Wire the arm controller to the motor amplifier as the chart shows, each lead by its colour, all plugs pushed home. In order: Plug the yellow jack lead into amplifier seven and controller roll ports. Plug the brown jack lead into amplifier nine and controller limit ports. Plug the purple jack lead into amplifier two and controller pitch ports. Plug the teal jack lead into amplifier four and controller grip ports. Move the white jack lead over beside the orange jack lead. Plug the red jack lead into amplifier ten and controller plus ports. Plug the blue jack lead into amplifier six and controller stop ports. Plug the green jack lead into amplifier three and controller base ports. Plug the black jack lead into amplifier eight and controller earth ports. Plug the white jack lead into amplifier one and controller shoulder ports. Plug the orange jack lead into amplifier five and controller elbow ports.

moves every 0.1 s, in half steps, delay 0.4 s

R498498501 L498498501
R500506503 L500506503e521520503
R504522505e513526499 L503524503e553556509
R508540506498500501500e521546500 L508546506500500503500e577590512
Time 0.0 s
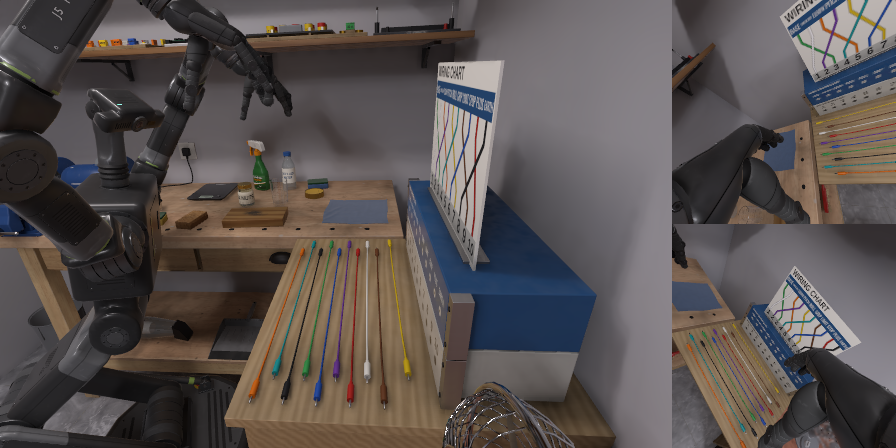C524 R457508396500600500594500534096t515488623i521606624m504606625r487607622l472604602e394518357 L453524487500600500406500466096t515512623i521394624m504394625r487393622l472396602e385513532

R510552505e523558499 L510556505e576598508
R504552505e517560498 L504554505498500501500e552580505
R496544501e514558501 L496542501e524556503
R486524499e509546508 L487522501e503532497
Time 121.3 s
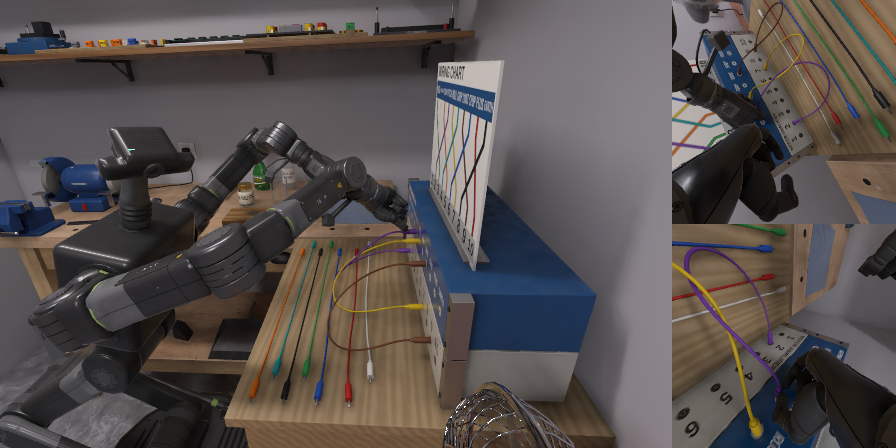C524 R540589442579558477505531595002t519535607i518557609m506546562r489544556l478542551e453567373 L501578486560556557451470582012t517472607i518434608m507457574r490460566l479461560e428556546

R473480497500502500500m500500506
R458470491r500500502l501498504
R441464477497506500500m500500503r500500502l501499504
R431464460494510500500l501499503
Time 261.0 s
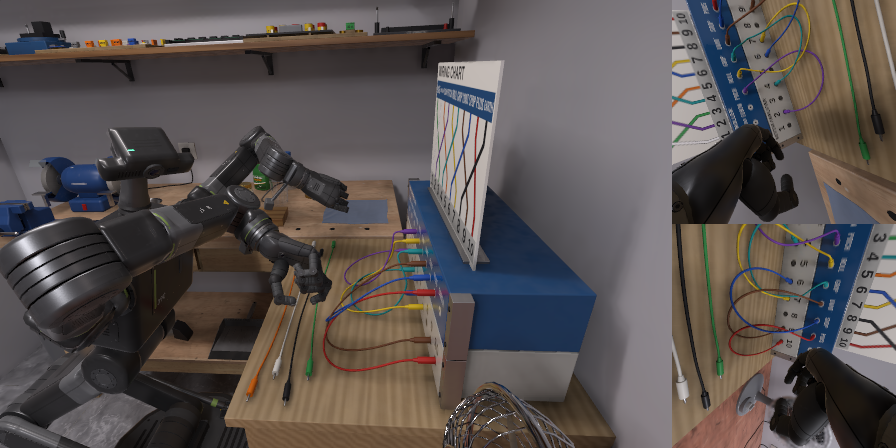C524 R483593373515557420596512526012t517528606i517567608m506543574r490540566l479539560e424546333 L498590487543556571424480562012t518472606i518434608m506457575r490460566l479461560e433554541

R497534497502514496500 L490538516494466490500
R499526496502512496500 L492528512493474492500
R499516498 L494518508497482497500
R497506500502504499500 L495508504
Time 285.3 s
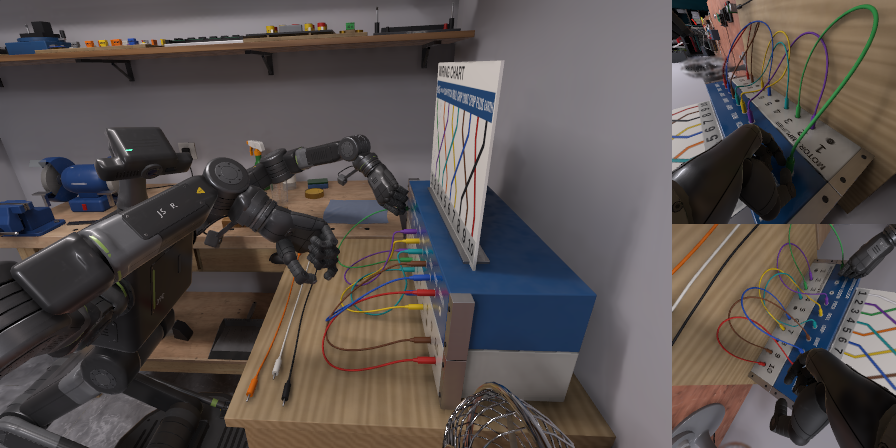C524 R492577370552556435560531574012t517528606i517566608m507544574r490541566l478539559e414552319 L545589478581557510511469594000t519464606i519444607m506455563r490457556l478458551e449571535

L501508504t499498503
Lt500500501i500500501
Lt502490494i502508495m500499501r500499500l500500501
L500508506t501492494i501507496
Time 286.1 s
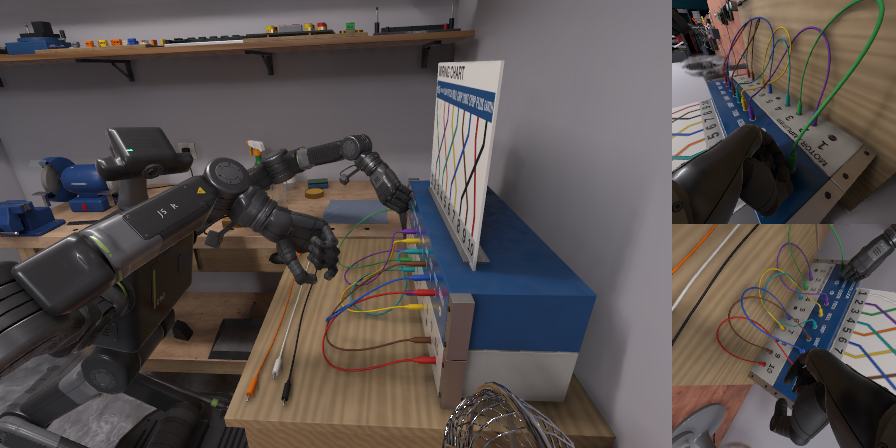C524 R493578370552556435560531574012t517528606i517566608m507544574r490541566l478539559e414552319 L547589478582556509510469595000t518459605i519449606m506457573r490459565l478461559e449571534

Lt500505500i499492501r500500501
Li500498500
Li500501500
hold
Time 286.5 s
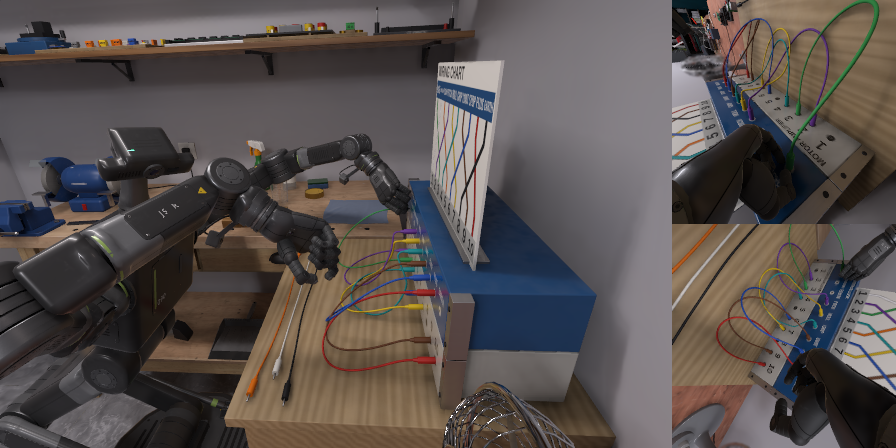C524 R493578370551556435560531574012t517528606i517566608m507544574r490541566l478539559e414552319 L547589478582557510511469594005t518468607i518439607m506457574r490460566l479461559e449571535

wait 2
L497498500
L489502502499502490500
L480508501499502480500
L474514504497504476500e468518546
L474512501497504476500e470514542
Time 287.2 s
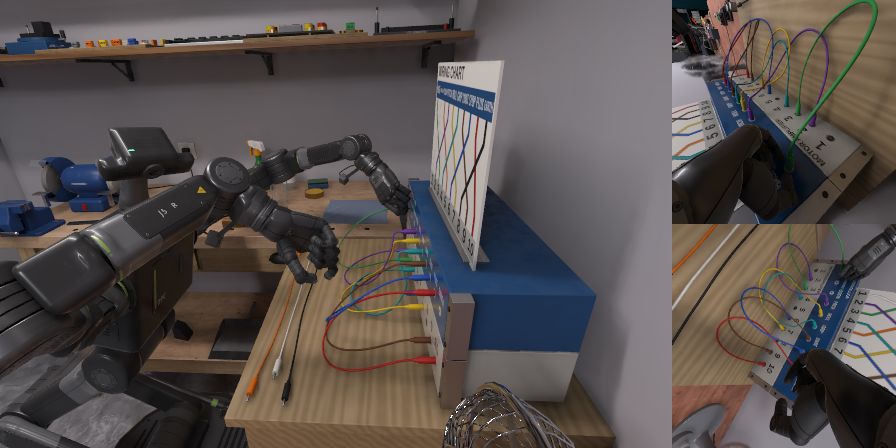C524 R493577370552556435560531574012t517528606i517566608m507544574r490541566l478539559e413552319 L546589478582557510511469594010t518470607i518435608m506457574r490460566l479461559e449571535

L483506502498502483500
L492502499
hold
hold
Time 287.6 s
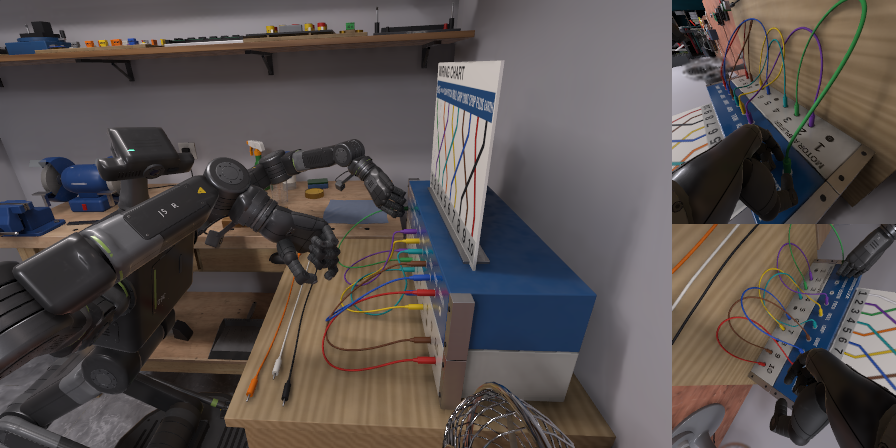C524 R493577370552556435560531574012t517528606i517566608m507544574r490541566l478539559e413552319 L544590478587548508509469595010t518470607i518435608m506457574r490460566l479461559e445573541

hold
L497498500t500495500i501505500
hold
Li501505500
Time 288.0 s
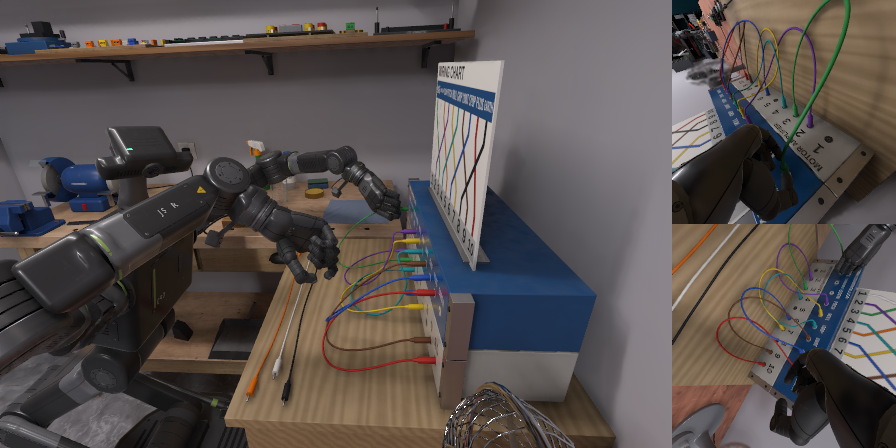C524 R493577370552556435560531574012t517528606i517566608m507544574r490541566l478539559e413552319 L542591479591541507507469595010t518470607i518435608m506457574r490460566l479461559e442574544

Li500505500
Li500505500
Lt500503500i500501500
L499498498t501495496i502506496m500500499r500500498l500500499
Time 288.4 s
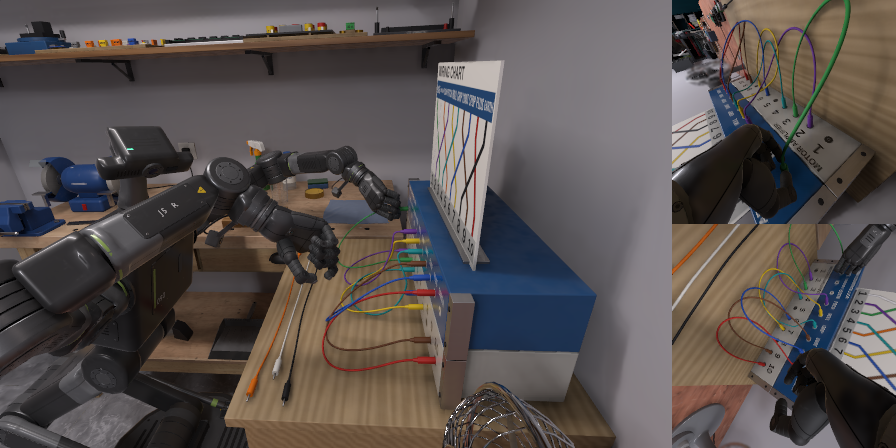C524 R493577370552556435560531574012t517528606i517566608m507544574r490541566l478539559e413552319 L542591479591542507507469595004t518467607i518439608m506457574r490460566l479461559e442574544

Lt502486491i503513491m500500497r500500497l500500497
Lt502480488i503517488
Li503517488m500500497r500500497l501500497
Lt502481490i504518489m500500497r500500497
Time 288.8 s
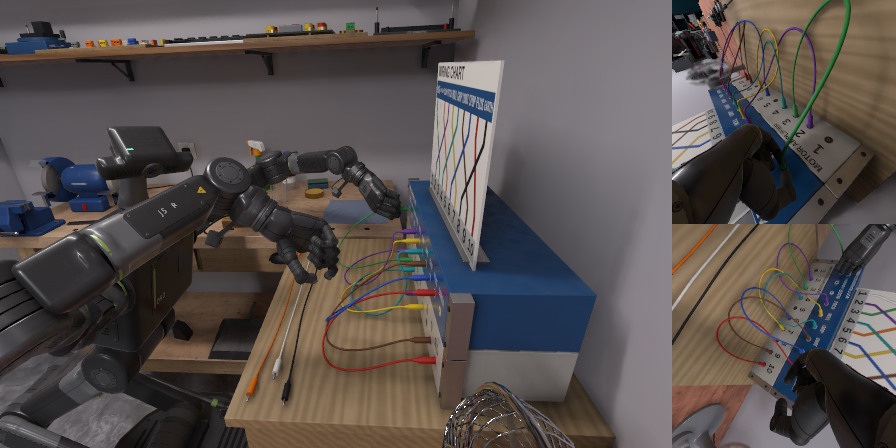C524 R493577370552556435560531574012t517528606i517566608m507544574r490541566l478539559e413552319 L542591479591542507507469595003t518467607i518442608m506457574r490460566l479461559e442574544

L497498500t501486493i502514492m500500497r500500497l501499498
Lt501491496i502510495m500500497r500500497l500500498
Lm500500497l500500498
Lm500500497r500499497l500500498
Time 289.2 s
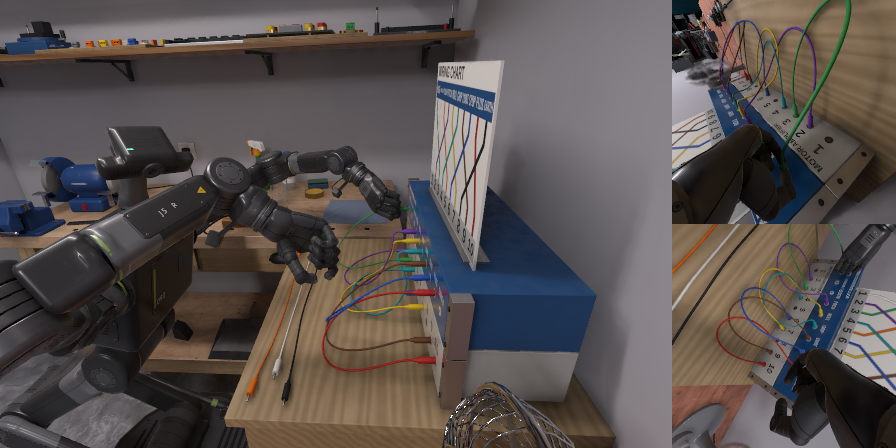C524 R493577370552556435560531574012t517528606i517566608m507544574r490541566l478539559e413552319 L542591478591542507507469595001t518465606i519443607m506457571r490460562l479461556e442574544

Li499509494m500500497l500499498
hold
Li500510494m500499498r499499498l500499499
Lt501490495l500499499
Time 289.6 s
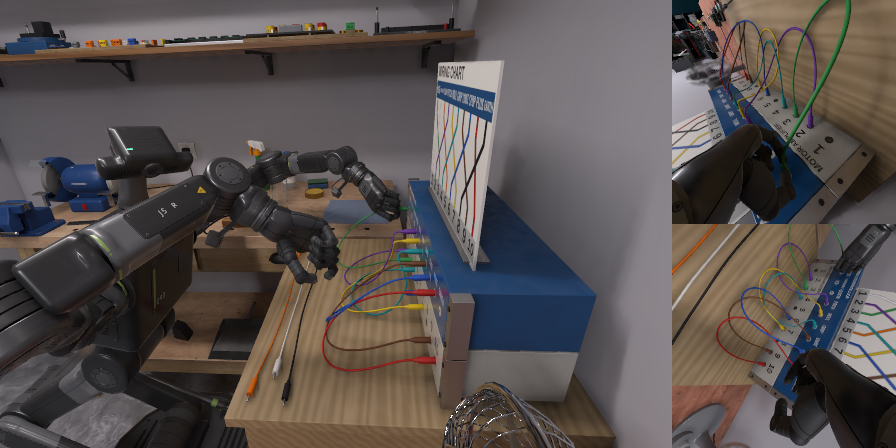C524 R493577370552556435560531574012t517528606i517566608m507544574r490541566l478539559e413552319 L542591478591542507507469595000t518465606i521443608m506457567r491460559l479460553e442574544

Lt501491496r499499499
Lm500499499r500498499
hold
hold
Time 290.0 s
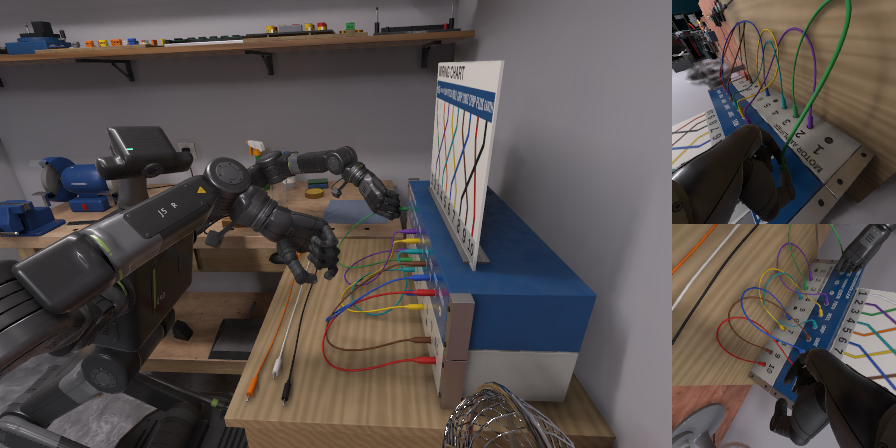C524 R493577370552556435560531574012t517528606i517566608m507544574r490541566l478539559e413552319 L542591478591542507507469595001t518465606i519443608m506456564r490459557l479459552e442574544

L503498500
L507498502
Lt502490495
L507498502t501488494i502512493
Lt502486492i503514491
Lt502484491i503516490
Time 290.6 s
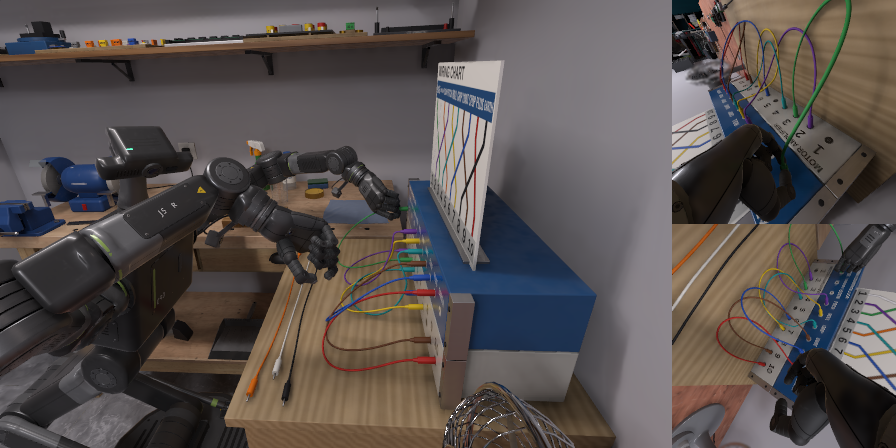C524 R492577370552556435560531574012t517528606i517566608m507544574r490541566l478539559e413552319 L542591478591542507507469595002t518465606i519443608m506455563r490457556l478458551e442574544

Lt502482490i504518488
L507498502t502480488i504519487
L513498502
hold
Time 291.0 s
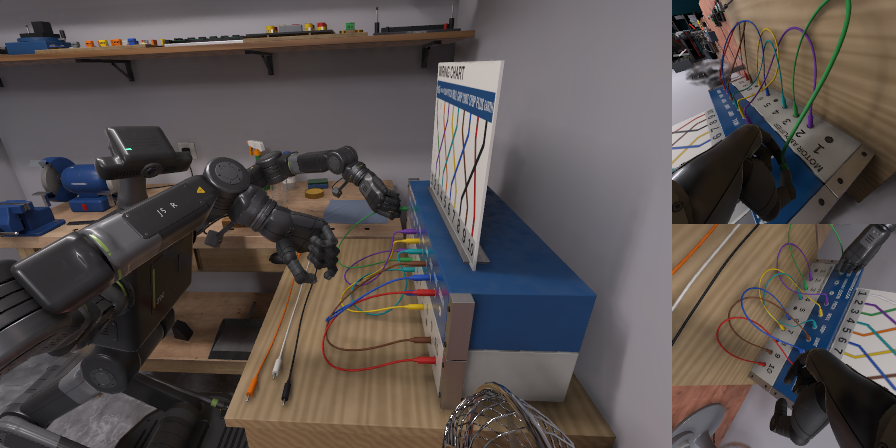C524 R492577370552556435560531574012t517528606i517566608m507544574r490541566l478539559e414552319 L542591478591542507507469595002t518465606i518443608m506455563r490457556l478458551e443575544

L513498502
hold
hold
L513500502
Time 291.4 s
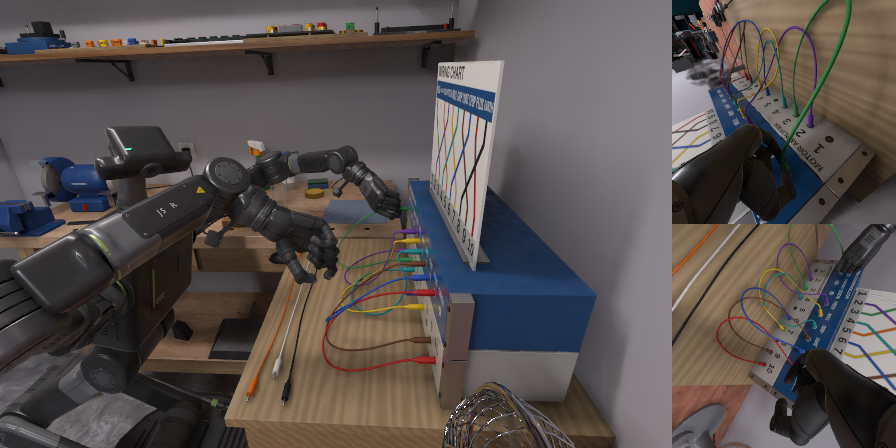C524 R492577370552556435560531574012t517528606i517566608m507544574r490541566l478539559e414552319 L543591478591542507507469595002t519465606i519443607m506455563r490457556l478458551e443575544

L515500502
hold
hold
hold
L513500502
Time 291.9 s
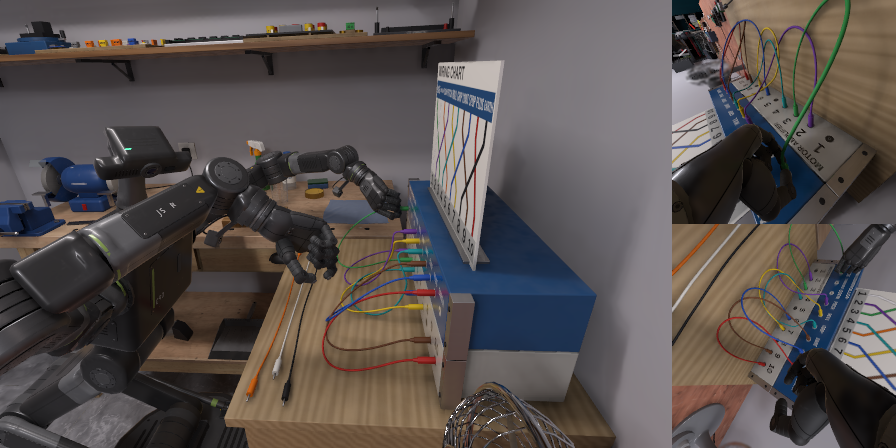C524 R492577370552556435560531574012t517528606i517566608m507544574r490541566l478539559e414552319 L543591478591542507507469595002t519465606i519443607m506455563r490457556l478458551e443575543

hold
L514500501
L513500502
L508498503
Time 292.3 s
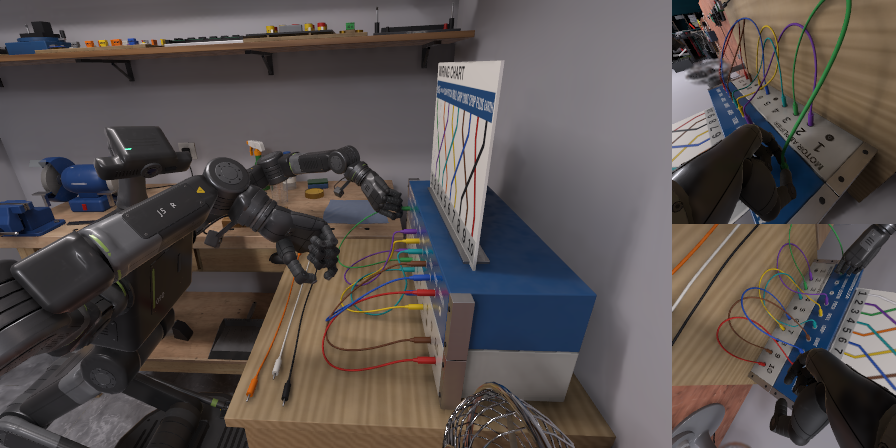C524 R492577370552556435560531574012t517528606i517566608m507544574r490541566l478539559e414552319 L544591478591542507507469595001t519465606i519443607m506455563r490457556l478458551e443575543

L503498503
L498496501
L493492501
hold
hold
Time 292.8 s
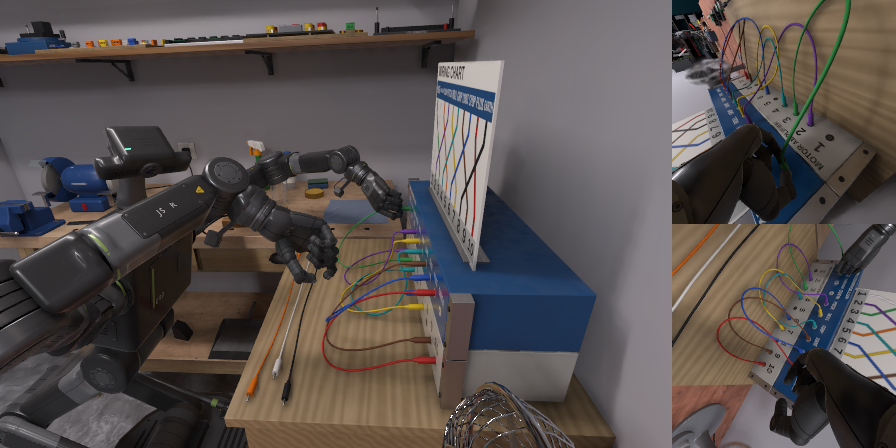C524 R492577370552556435560531574012t517528606i517566608m507544574r490541566l478539559e414552319 L544591478591542507507469595001t519465606i519443607m506455563r490457556l478458551e444575543

L494494500t502482490i504518487
Lt502482489i504519486
Lt502481488i505520485
Lt501490494i503511493
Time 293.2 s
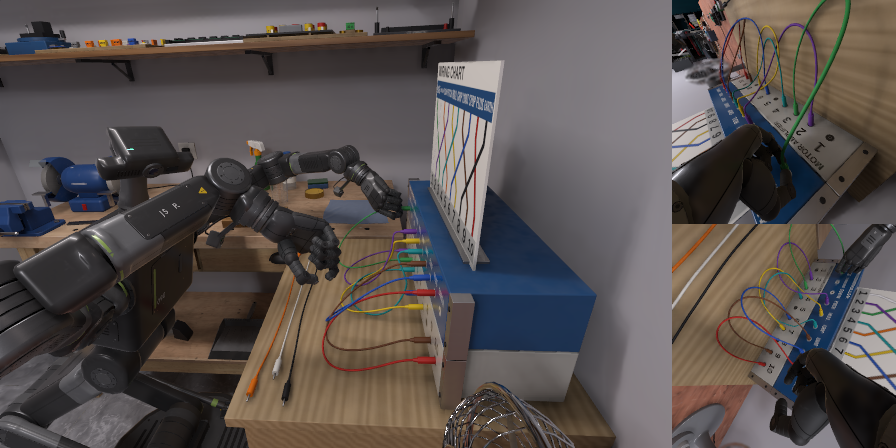C524 R493578370551556435560531574012t517528606i517566608m507544574r490541566l478539559e414552319 L543591478591542507507469595001t519465606i519443608m506455563r490457556l478458551e443575543

L494494500t500500499i501500500
L493494501t500501500i498499500
Lt500502500i495497500
L494496500t501503501
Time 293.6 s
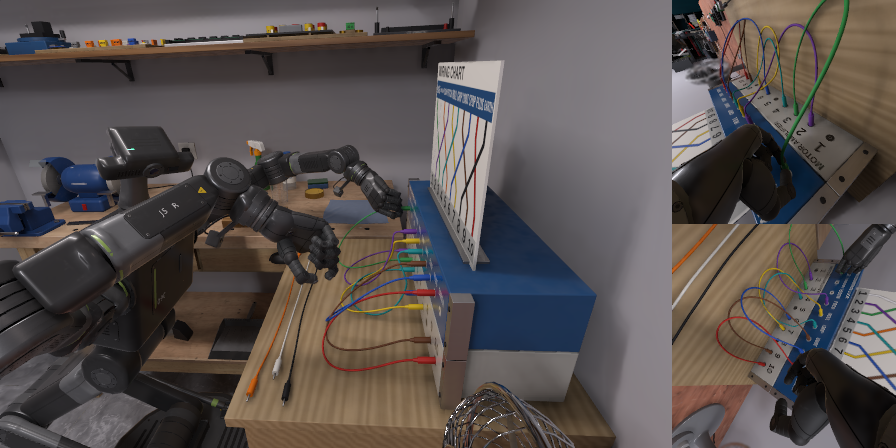C524 R493578370551556435560531574012t517528606i517566608m507544574r490541566l478539559e413552319 L543591478591542507507469595001t518465606i518443608m506455563r490457556l478458551e443575543

L497496500t500503500i499497499
L494496500t500506500i499493499m500501504r500502504l500500502
L493492501t499504500m500502507l500501503
L480484501m500502507r500502507l501502506
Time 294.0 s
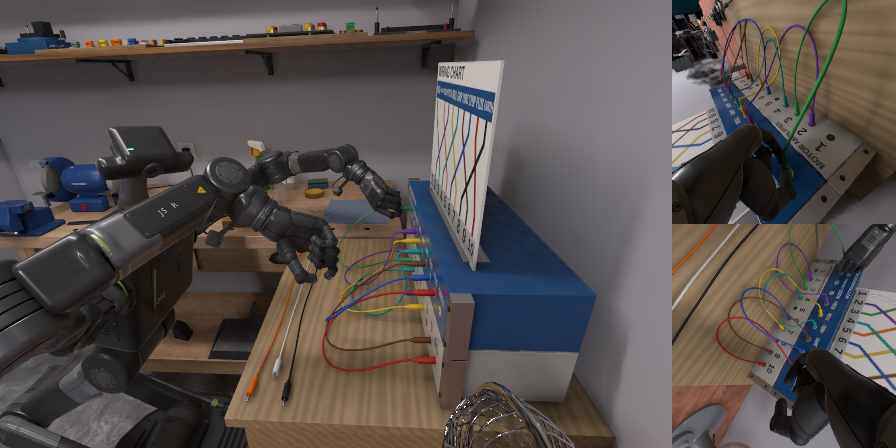C524 R492577370552556435560531574012t517528606i517566608m507544574r490541566l478539559e413552319 L542590478591541507507469595003t518466606i519441609m506455563r490457556l478458551e442574544

L464472502500498503500m500500506
L443462502502492506500m500500505r500501504l500500503e472470514
L425456502506484513500r500500502l500500502
R496498498500502500500 L412458502507476518500r500500502l500500502
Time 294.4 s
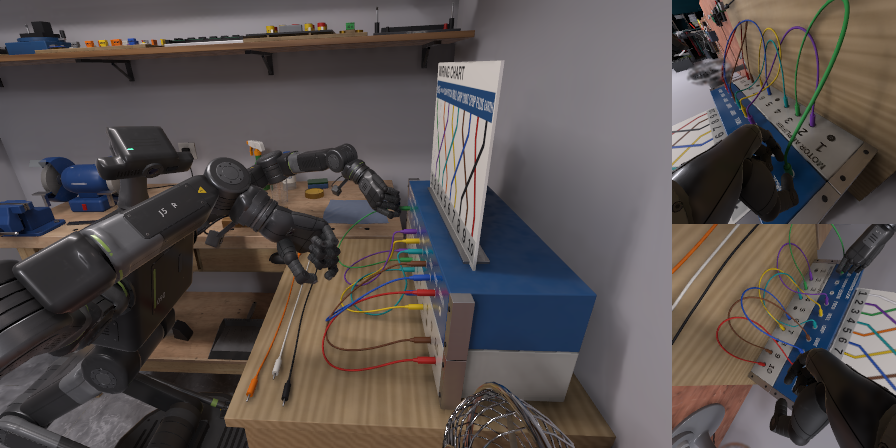C524 R493578370551556435560531574012t517528606i517566608m507544574r490541566l478539559e413552319 L542589478591542507507469595011t518472606i518435607m506456566r490459559l478459553e442574544

R495498497502504499500 L409462502507472520500r500500502
R490502495502508499500 L416474501504468517500
R485504492502514496500 L428488499501464510500l500501501e480464496
R481506490502520496500e507504499 L441500499496460501500e482470497
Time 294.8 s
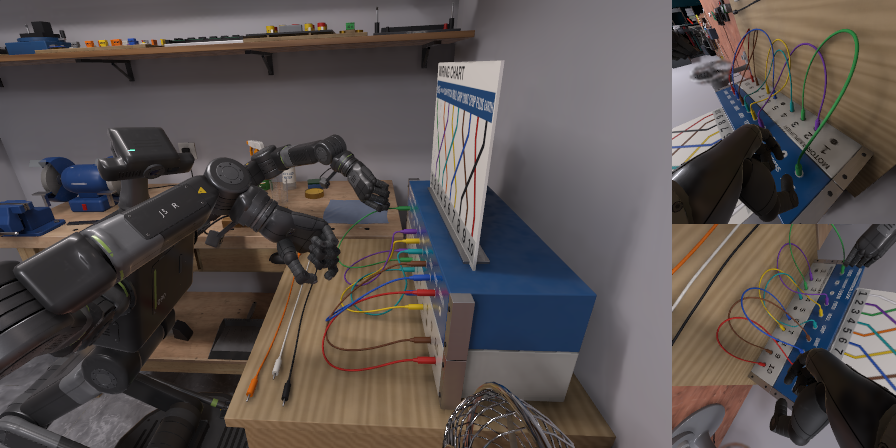C524 R493578370551556435560531574012t517528606i517566608m507544574r490541566l478539559e413552319 L532583479588545512503467594012t518472607i518434607m506457573r490460564l478460558e437569546

R477508488503524495500e510508499 L449504499493460498500e485474498
R475510487503526495500e508506501 L452508499492460497500
R475510487503526495500e501496504 L452508499492460497500
R474508488503526495500 L451508498490458495500
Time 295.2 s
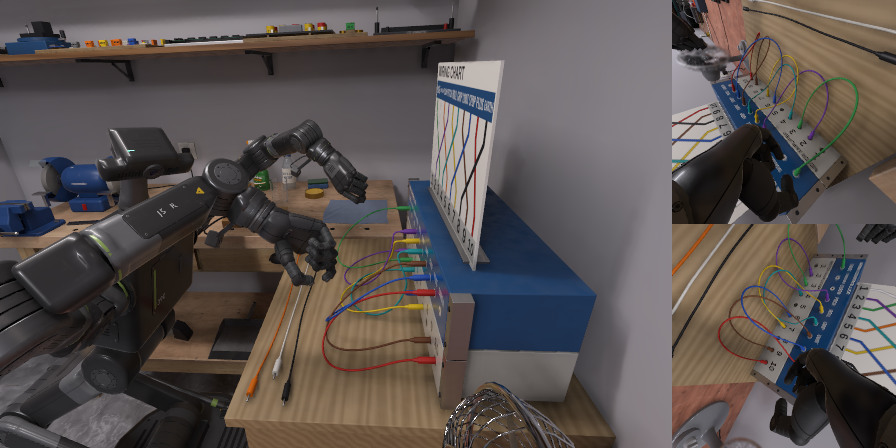C524 R491578369548556433564529571012t517528606i517566608m507544574r490541566l478539559e413552319 L515578480578554532487464593012t518472607i518434607m506457574r490460566l479461559e432562547

R473506487503526495500 L452508499490458495500
R474508485503526495500 L452508499492460497500
R475508487503526495500 L452508499492460497500e516488476
R475508487502526496500 L453508501493460495500e519488473
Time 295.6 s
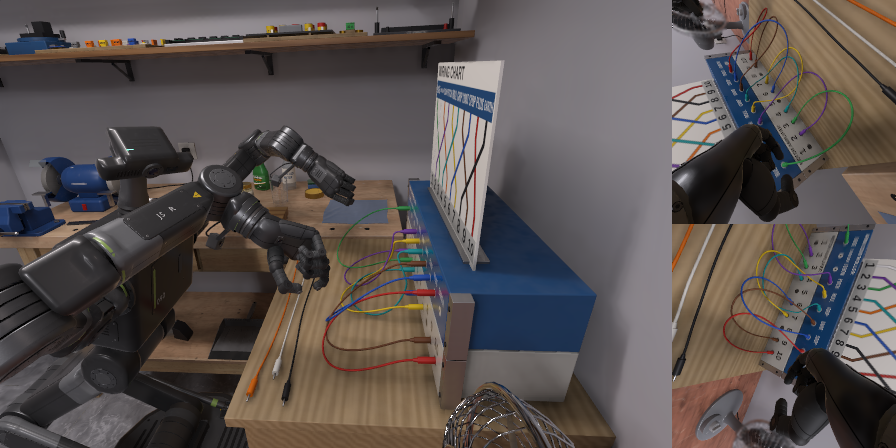C524 R486580366538556426577525559012t517528606i517566608m507544574r490541566l478539559e414553319 L505580481568554549461470587012t518472607i518434607m506457574r490460566l478461560e430557546

R475508487503524497500 L456510501493460495500
R477516488503524495500 L459514501492458494500
R480528489503526492500 L465526499492458494500
R486546491502526490500e513498512 L476546500493460492500e520480459
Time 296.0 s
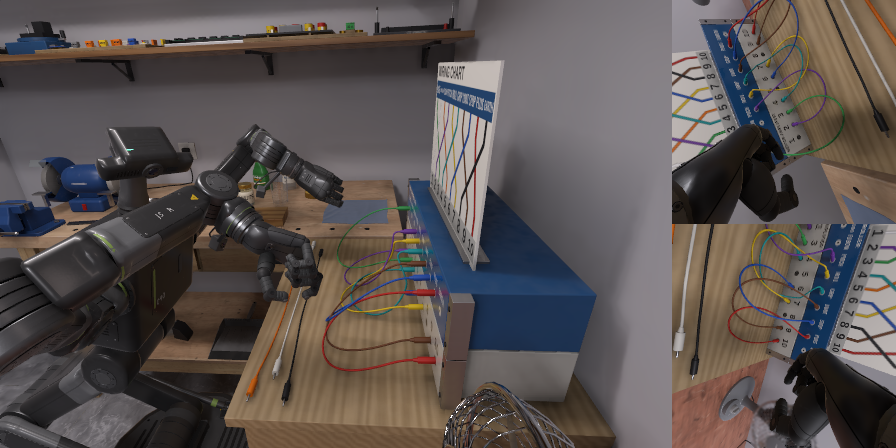C524 R481582363527556422587521545012t517528606i517566608m507544574r490541566l478539559e414551320 L495582481554555563437476574012t518472607i518434607m506457574r490460566l478461560e431553542

R495562494502526490500e520500514 L489564499494462490500e526486454
R498574494504524489500e530508516 L496574501495460488500e536496450
R499576496502524487500e539516517 L499576498495462488500e547510451
R497566497501520489500 L499566498495468491500e540510455
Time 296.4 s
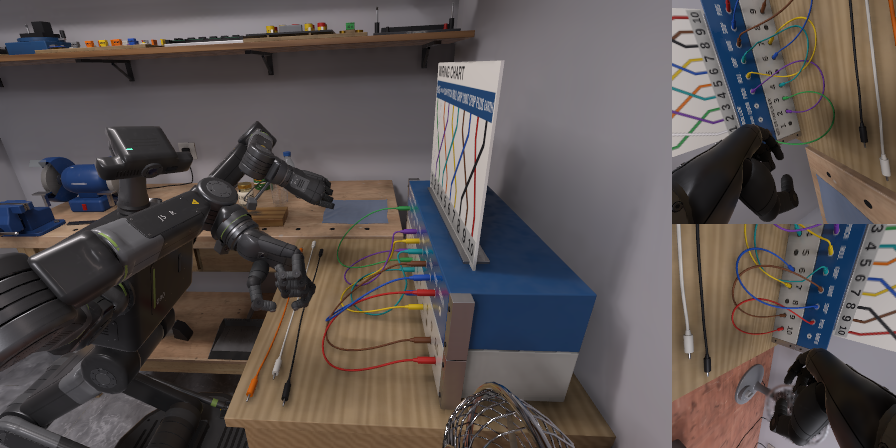C524 R476586361515557420594516530012t517528606i517566608m507544574r490541566l478539559e415551321 L487586482537557573418483555012t518472607i518434607m506457574r490460566l478461560e434550536

R497546500501514492500 L499546498496478493500e525504465
R497522500502508496500 L498522501499488496500e510496478
R497508500
L497500500
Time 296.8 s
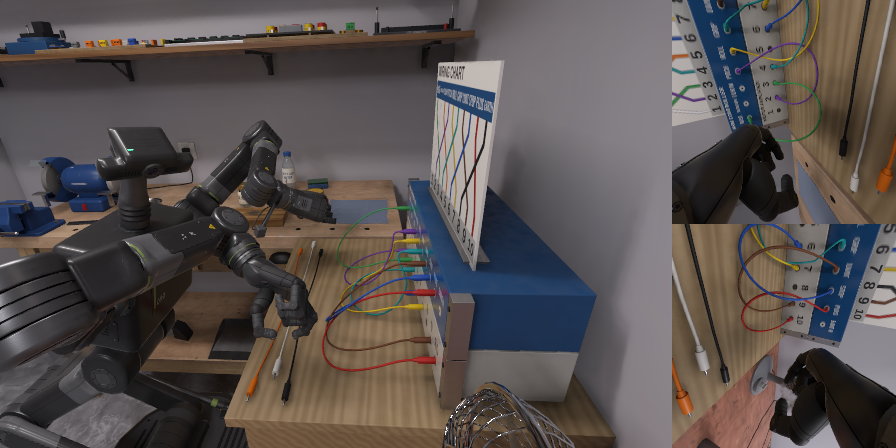C524 R476600359506558419599509513012t517528606i517566608m507544574r490541566l478539559e420552324 L485600482521558579406491532012t518472607i518434607m506457574r490460566l478461560e441549527

hold
R498498501
hold
hold
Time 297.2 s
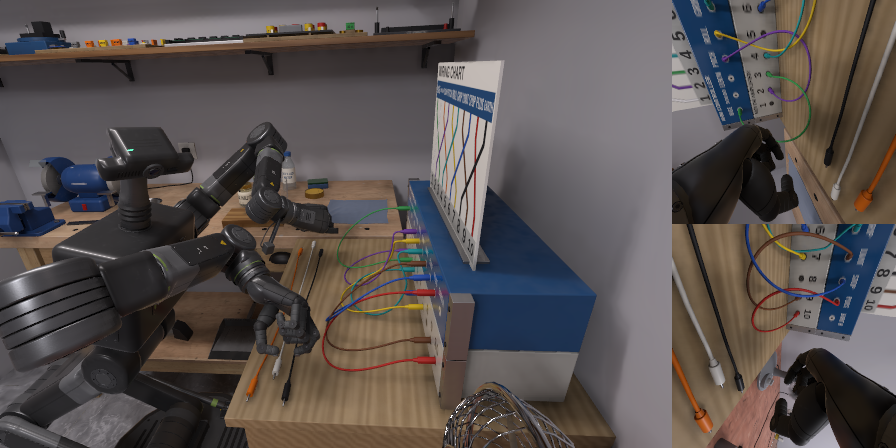C524 R475607359502559419600505506012t517528606i517566608m507544574r490541566l478539559e424554326 L485606482515558580403495522012t518472607i518434607m506457574r490460566l478461560e444549522

R497510503499502498500 L497512503499496498500e501494489
R496526501500506497500 L496528501497492497500e503488476
R496548501500510494500e527512516 L494548500498488494500e516500467
R496560498501512492500e531506526 L494560500499484493500e531518462
R496560501499512493500e532506528 L494562502500486494500e535528467
R496550501499508496500e528512520 L496552501499490496500
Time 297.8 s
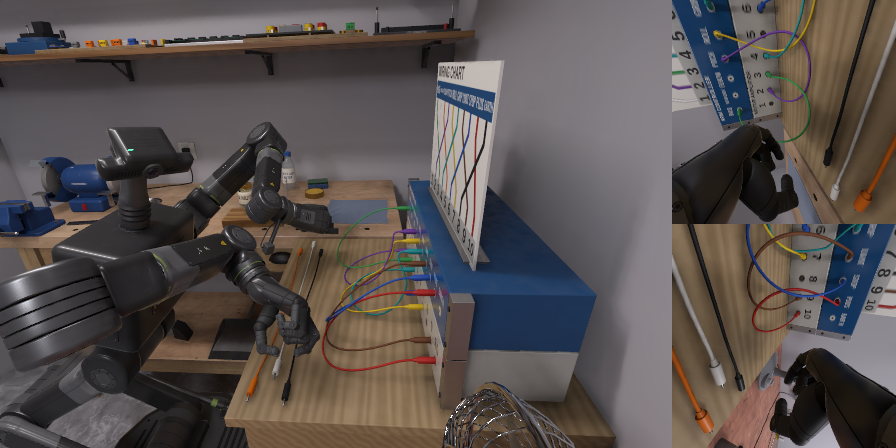C524 R475607359502559419600505506012t517528606i517566608m507544574r490541566l478539559e424554326 L485607482514558580402495521012t518472607i518434607m506457574r490460566l478461560e444548521

R496540501e523518512 L496540501
R496530501502502499500e515514505 L496528501499498498500
R498520501 L497520500
R498514501 L498514501
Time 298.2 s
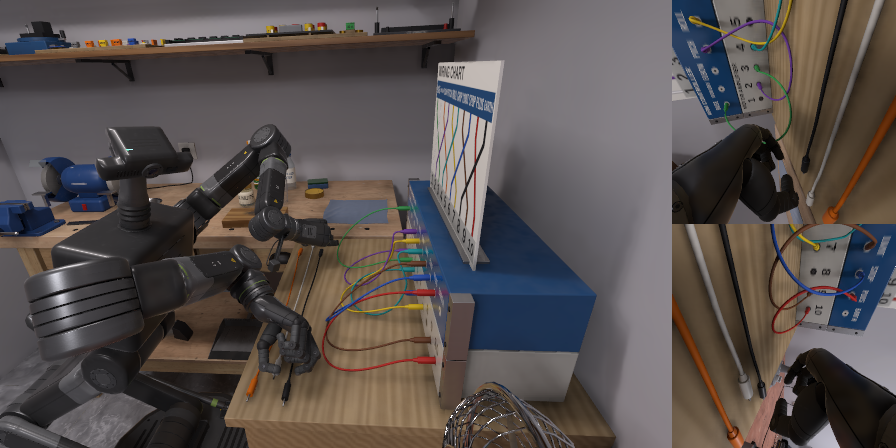C524 R475618359499559419600501499012t517528606i517566608m507544574r490541566l478539559e430556330 L484618482509558581401499512012t518472607i518434607m506457574r490460566l478461560e449550514

hold
L498504501
Ri500500499
hold
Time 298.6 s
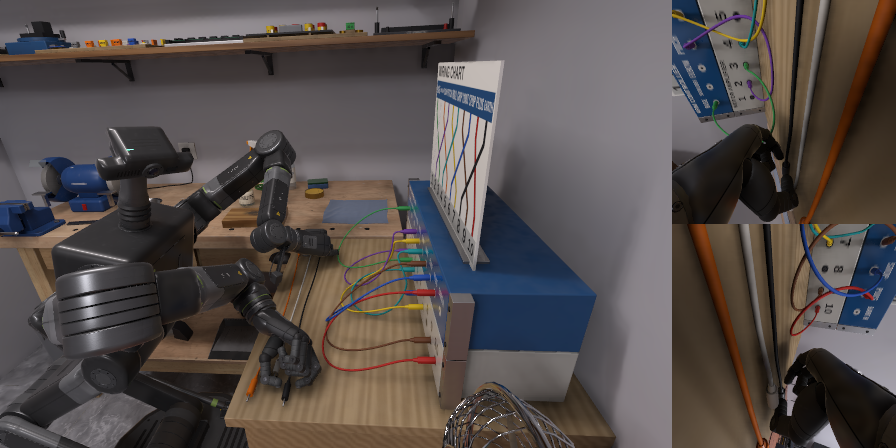C524 R474625359497559419600500497012t517528606i517566608m507544574r490541566l478539559e433558332 L483625482508559581400500510012t517472607i518434607m506457574r490460566l478461560e452554512

Rt501500501 Lt502500500
hold
Li500501501
Rt501505500i500496500 L498502501t502495500i501505500
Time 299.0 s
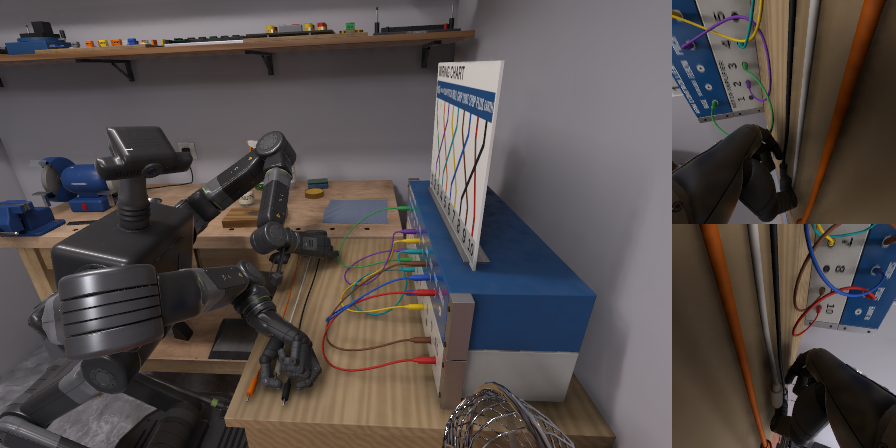C524 R474626359498559419600499496012t517528606i517566608m507544574r490541566l478539559e434559332 L483626482508559581400500509012t516472606i517434607m506457574r490460566l478461560e452555512

L498500501
Ri500495500
Ri500495500 Lt501497500i501505500
Ri501495500
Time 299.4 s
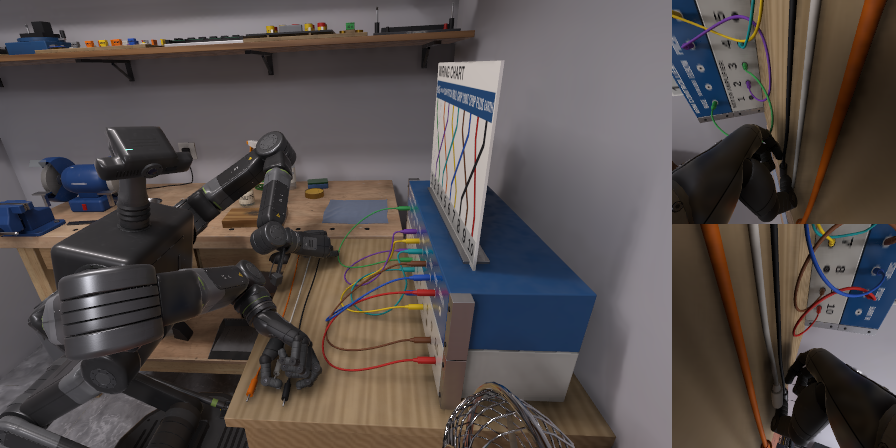C524 R474626359497559419600499496012t516528606i517566607m507544574r490541566l478539559e434559332 L483626482508559580400500509012t516472606i517434608m506457574r490460566l478461560e452555512

R496502498t501501500i501495500 Li500505500
Rt501502500i501495500 Lt500498500i500505500
Rt501503500i501495500 Lt501497500i501505500
Ri501495500 Lt501497500i501505500
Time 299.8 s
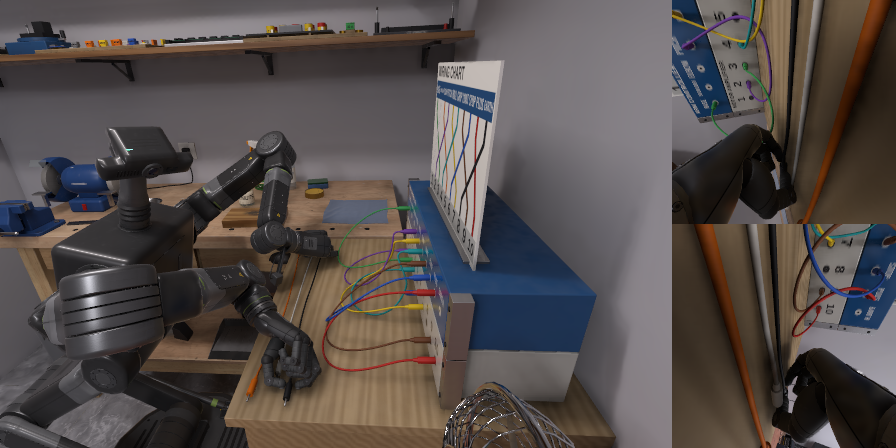C524 R475626359498559419600499496006t517533606i518563608m507544574r490541566l478539559e434559332 L484626482508559580400500510005t517468606i518438608m506457574r490460566l478461560e452554512

Rt500503500i500495500 Lt501501500i500501500
Rt501501499i501496498 L497502503t501493496i501508496m500500499r500500499l501499498
Rt501509494i502489493m500500498r500500498l501500498 Lt502485491i503515490m500500497r500500497
Rt503517489i504483488m500500497r500500497 Lt503479487i504520486l501500497
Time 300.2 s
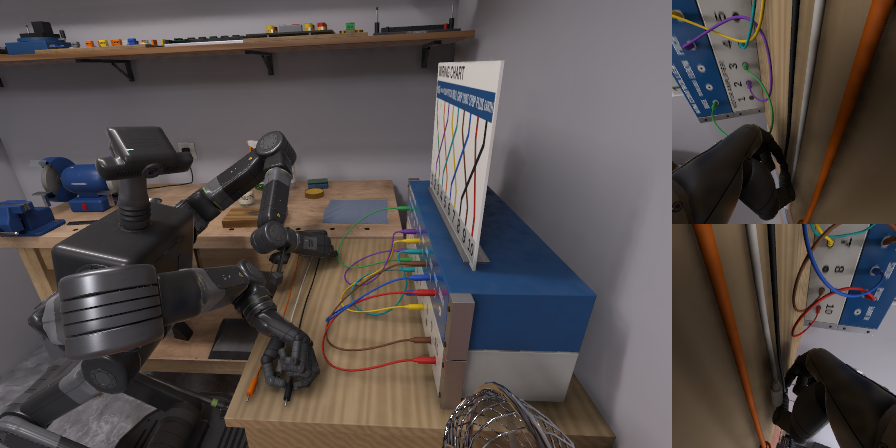C524 R475626359498559419600499496002t517535606i518560608m507544574r490541566l478539559e434559332 L484626482508559580400501510002t517466607i518441608m506457574r490460566l478461560e452554512

Rt503519488i504481487m500500497l501500497 Lm500500497r500500497l500500497
Ri504480487m500500497r500500497 Lm500500497r500500497
Rt503519488m500500497r500500497l500500498 Li504520486m500500497r500500497l500500498
Rm500500497l500500498 Lm500500497r500500497l501499498
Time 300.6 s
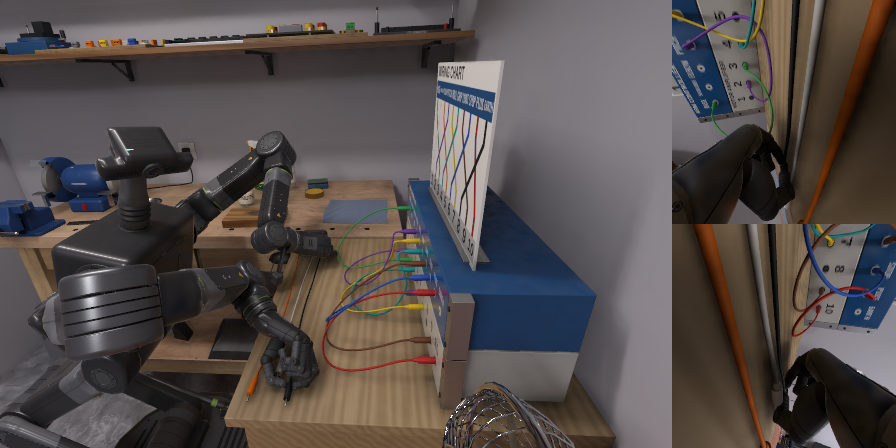C524 R475626359498559419600499496000t517536605i518559607m507544573r490541565l479539558e434559332 L484626482508559580400500509000t517465606i519442608m506457572r490460564l479460558e452554512

Rm500500497r500500497l500501498 Lt503480487m500500497r500500497l501499498
hold
Ri504480487m500500497r499501497l500501498 Lm500500497r500499498l500500498
hold
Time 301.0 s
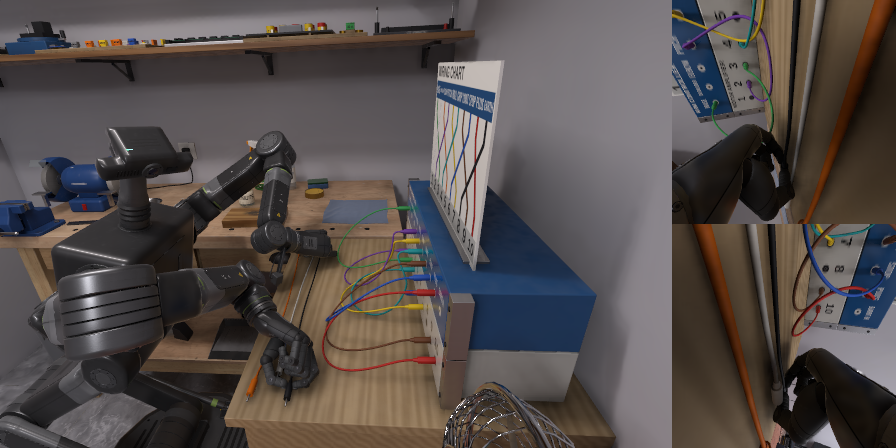C524 R475626359498559419600499496000t518536606i519559608m507544569r491540561l479539555e434559332 L484625482508559580400501509000t517464606i519442608m507457568r490460561l479461555e452554512

Rm500500497l500501498
R497504500 Li505521486m500499499r499499499l500499499
Rm500501498r500501499
hold
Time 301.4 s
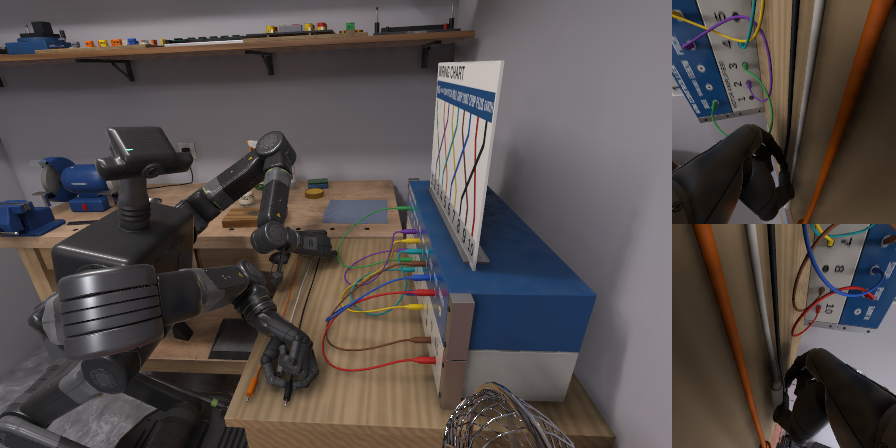C524 R475626359498559419600499496000t517536606i518559608m507544565r490541558l479541553e434559332 L484626482508559580400500510000t517464606i518442608m507457565r491460558l479460553e452554512

Lt504479487m500499499r500499499l500499499
hold
hold
R496496501t503518489i504481488r500501499 L496494501t503480487i504520486r500499500
R494486502t503517490i504482489 L496484501t503481488i504519487
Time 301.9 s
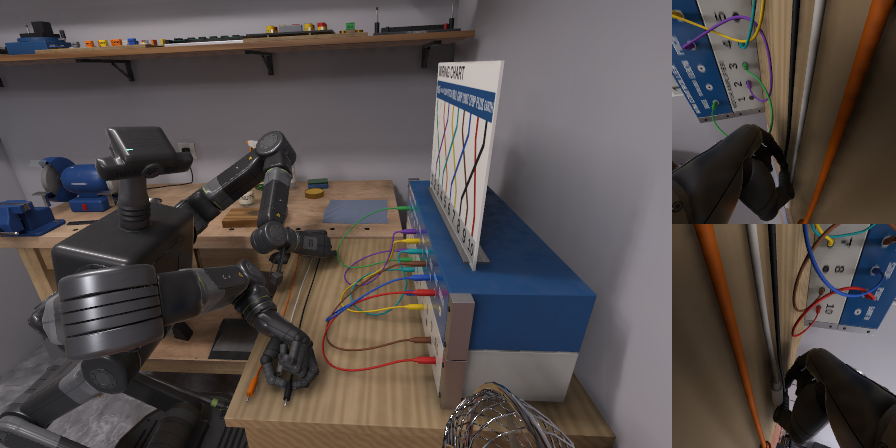C524 R475626359498559419600499496001t517536606i518558608m507545563r490542557l478541551e434559332 L484625482508559580400500510000t517465606i518442608m507456563r490459557l479459551e452554512

R494466505498498501500i504483489 L495464497501502502500t503482489i504519488
R495446507498494501500t501513492i503487491r500501499l500501499 L495446494501506502500t503486492i503515491r500499499
R499432508500486506500t500508495i502491495m500501499 L496432493501514504500t502490495i502511494m500500499l500500499
R504422507498480510500t500506496i502493496 L503424492502522509500t502492496i502509495e460464530
